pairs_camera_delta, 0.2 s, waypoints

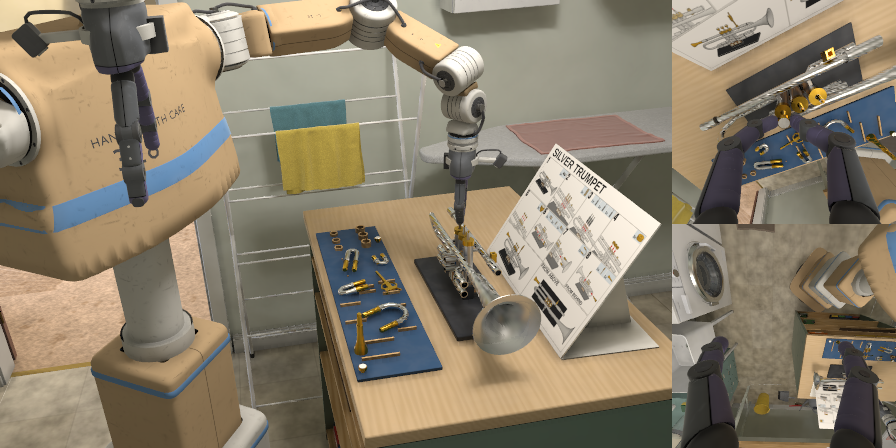R -186 -61 635, 6 89 44, -17 -43 89, 126, tips 0 -74 146, 0 74 147. L 260 -20 1358, 6 89 44, -25 44 -86, 11, tips 0 14 146, 0 -14 146. Base. Camera 784, -6 -89 -44

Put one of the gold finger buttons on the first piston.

R: position x=+0 y=+0 z=+0 rotation rx=+0.3 ry=+0.2 rz=+0.4 | L: position x=+0 y=-2 z=-1 rotation rx=-0.6 ry=-9.0 rz=-4.3 grip=+4 thumb thumb_x=+0 thumb_y=+3 thumb_z=+0 index index_x=+0 index_y=-3 index_z=+0 | base forward=+1 left=+0 turn_left=+0.0
